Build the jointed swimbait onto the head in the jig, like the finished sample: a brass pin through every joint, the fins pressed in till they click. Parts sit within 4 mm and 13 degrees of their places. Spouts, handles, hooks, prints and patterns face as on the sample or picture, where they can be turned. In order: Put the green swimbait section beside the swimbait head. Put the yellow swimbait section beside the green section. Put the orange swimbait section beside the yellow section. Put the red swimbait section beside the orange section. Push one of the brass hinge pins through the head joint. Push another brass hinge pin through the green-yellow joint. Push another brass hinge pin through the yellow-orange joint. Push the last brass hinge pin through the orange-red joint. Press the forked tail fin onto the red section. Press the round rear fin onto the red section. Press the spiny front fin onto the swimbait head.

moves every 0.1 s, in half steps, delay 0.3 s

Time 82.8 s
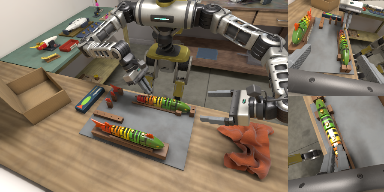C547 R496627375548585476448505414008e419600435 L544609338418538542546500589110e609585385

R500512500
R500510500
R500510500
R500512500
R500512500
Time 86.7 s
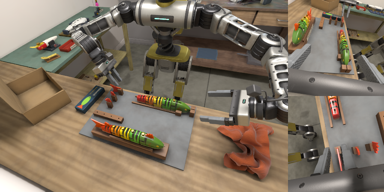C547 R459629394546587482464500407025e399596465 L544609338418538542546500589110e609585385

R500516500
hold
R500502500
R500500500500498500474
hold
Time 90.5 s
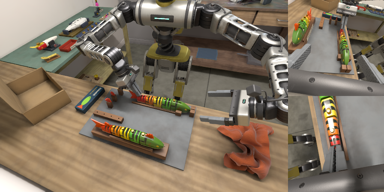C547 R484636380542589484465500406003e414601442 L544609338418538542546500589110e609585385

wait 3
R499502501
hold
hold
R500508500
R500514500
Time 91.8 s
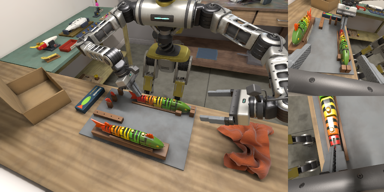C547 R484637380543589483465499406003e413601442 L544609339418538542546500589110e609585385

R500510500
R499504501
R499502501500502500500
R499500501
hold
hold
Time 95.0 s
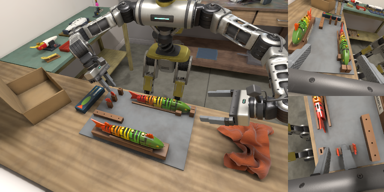C547 R453627383545588483465500406026e402595458 L544609338418538542546500589110e609585385

R500510500
R500522500
R500534500
R500536500
R500528500
R500518500
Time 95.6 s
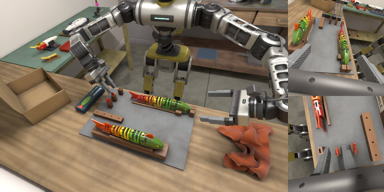C547 R453629383545588483465500406026e402596458 L544609338418538542546500589110e609585385

hold
hold
R500500500500500500474
hold
hold
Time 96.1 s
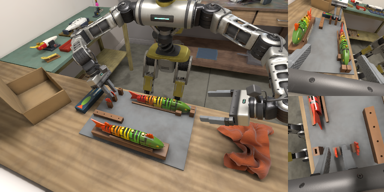C547 R453636383545588483465500406026e402598459 L544609338418538542546500589110e609585385

hold
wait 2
R500494500
R501484501
R503468500
R510458498
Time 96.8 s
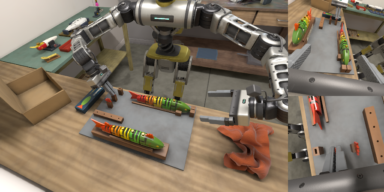C547 R453636383545588483465500406002e402598459 L544609338418538542546500589110e609585385

R534462496
R558472491
R580492488
R599506486
R604510486e537506444
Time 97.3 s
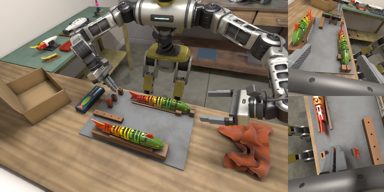C547 R458627382545588483465500406002e403596456 L544609338418538542546500589110e609585385

R600510487e540506447
R582514489e536506457
R559516493e529508470
R531514496
R510512498
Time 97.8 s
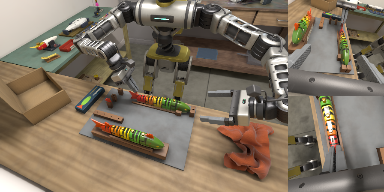C547 R484628379545588483465500406002e412597442 L544609338418538542546500589110e609585384

hold
R500502500
hold
hold
hold
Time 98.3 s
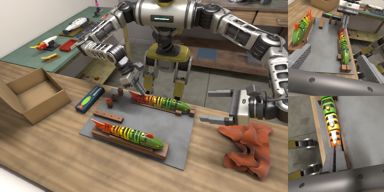C547 R490631378545588483465500406002e416599438 L544609338418538542546500589110e609585385

R500504500
R500508500
R500512500
R500512500
R500512500
R500510500
hold
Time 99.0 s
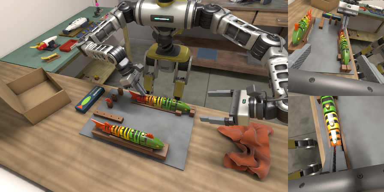C547 R490633378545588483465500406002e416600438 L544609338418538542546500589110e609585385

R500502500
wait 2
R500508500
R500514500
R501518499
R501522499
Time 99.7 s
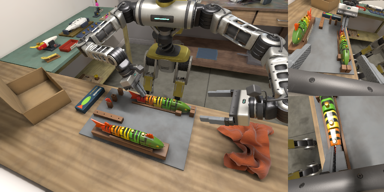C547 R490635378545588483465500406002e416601438 L544609338418538542546500589110e609585385

hold
hold
R500516500
R500508500
R501504501500500500500
R501500501
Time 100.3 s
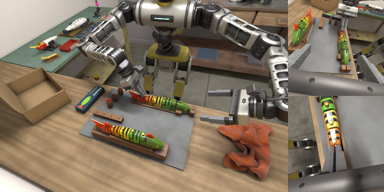C547 R490635378546587482465499406002e416601439 L544609339418538542546500589110e609585385

hold
hold
R501500499500500500523
hold
hold
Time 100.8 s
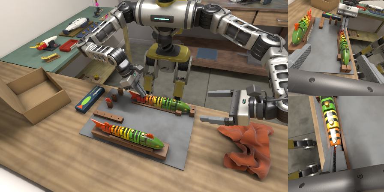C547 R490635378545587482465499406002e416601439 L544609338418538542546500589110e609585384

hold
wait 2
R500488500
R499476501
R490462499
R476456496
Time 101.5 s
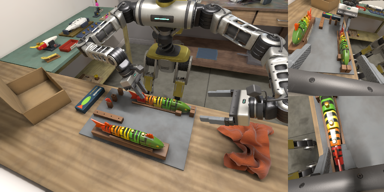C547 R490635378545587482465499406025e416601439 L544609338418538542546500589110e609585385

R450466494
R429480491501500499500
R412490488
R405494487
R402498487
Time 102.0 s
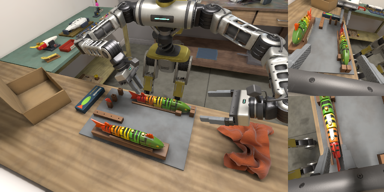C547 R484626377545587482465499406025e413596440 L544609338418538542546500589110e609585385

R405500487500500497500
R419506489
R435510490
R459514494
R480514498
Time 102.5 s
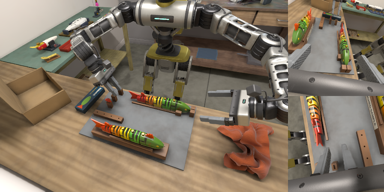C547 R459624374547587482465500406025e407594448 L544609338418538542546500589110e609585385

R494508500
hold
hold
R500510500
R500522500
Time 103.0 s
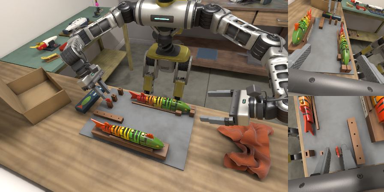C547 R449627372547586482465500406025e405595451 L544609338418538542546500589110e609585385

R500534500
R500536500
R500528500
R500516500
hold
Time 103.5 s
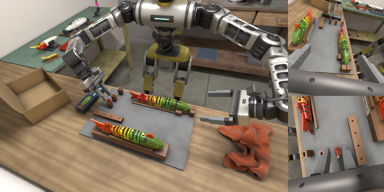C547 R449631372547586482465500406025e406597451 L544609338418538542546500589110e609585385

R500502500
R500500500500500500474
hold
hold
hold
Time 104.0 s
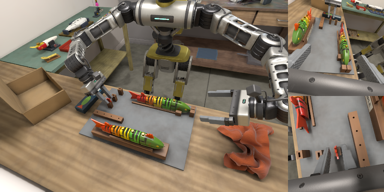C547 R449636373547586482465500406025e406598452 L544609338418538542546500589110e609585385

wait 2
R500494500
R501484499
R504468498
R511456500
R534458496
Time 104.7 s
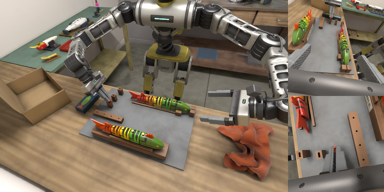C547 R449635373547586482465500406002e406598452 L544609338418538542546500589110e609585385

R558466491
R583480488
R599492489
R606496487
R607496486
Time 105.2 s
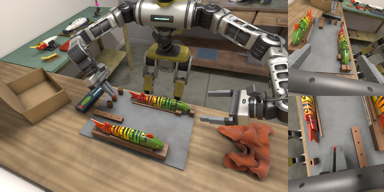C547 R458625371547587482465500406002e407595447 L544609338418538542546500589110e609585385

R607496486
R606496487
R606496487
R604496486
R604496486
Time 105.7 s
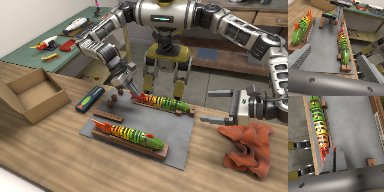C547 R488624368547587483465500406002e418595434 L544609338418538542546500589110e609585385

R606498487
R603500487
R592504488
R566514491
R541522495
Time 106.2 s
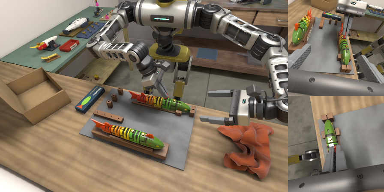C547 R517623364547587483465501406002e437593421 L544609338418538542546500589110e609585385

R518522498
R506514500
R500506500
hold
hold
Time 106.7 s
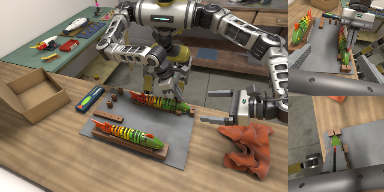C547 R531627362547587483465500406002e449594416 L544609338418538542546500589110e609585385

R500504500
R500508503
R500510503
R500510500
R500512500
R500512500
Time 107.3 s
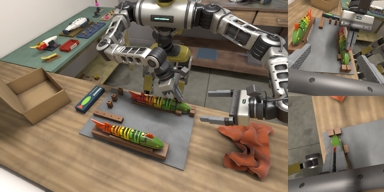C547 R531629363547587482465500406002e449594417 L544609338418538542546500589110e609585385

R500508500
hold
hold
R500508500
R500514500
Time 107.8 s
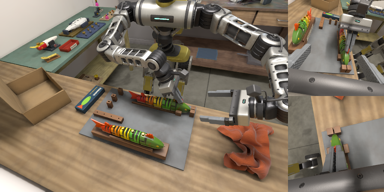C547 R531631363547586482465500406002e449596417 L544609338418538542546500589110e609585385

R500518500
R501522499
R501524499
hold
hold
R500518500
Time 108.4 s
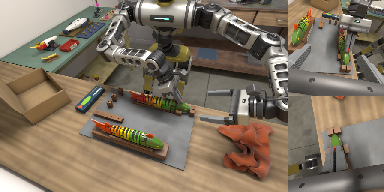C547 R530631363548586482465500406002e449596417 L544609339418538542546500589110e609585385

R500510500
R500506500500500500500 L500500497
R500500500500502500500
hold
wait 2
R500500500500500500523
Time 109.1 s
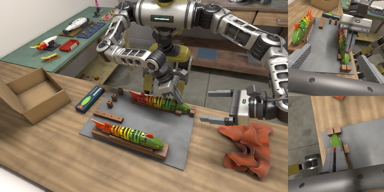C547 R530631363547586482464500407002e449596417 L544609338418538542546500589110e609585384

hold
hold
hold
hold
hold
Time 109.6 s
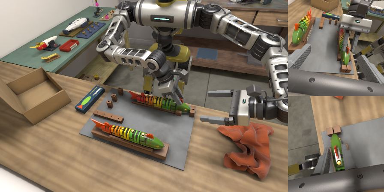C547 R530631363547586482464500407025e449596417 L544609338418538542546500589110e609585384

R500488500
R500474503
R499456510
R496444518
R493444543
R488452565
R484462578
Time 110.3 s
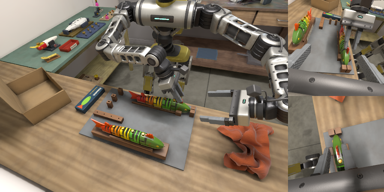C547 R530626364547586482464500407025e448593417 L544609338418538542546500589110e609585384

R484468578
R489478561
R493488540
R496494518
hold
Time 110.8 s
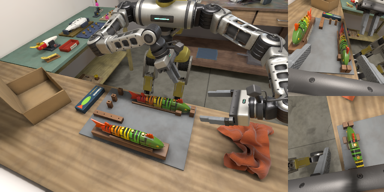C547 R527613381547586481464500407025e439589419 L544609338418538542546500589110e609585384

hold
hold
hold
hold
hold
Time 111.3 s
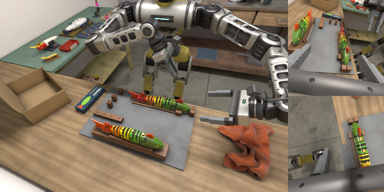C547 R526611386547586482464500407025e436588420 L544609338418538542546500589110e609585384

hold
hold
hold
hold
hold
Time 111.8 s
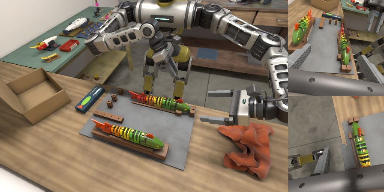C547 R526611386547586482464500407025e436588420 L544609338418538542546500589110e609585384

done
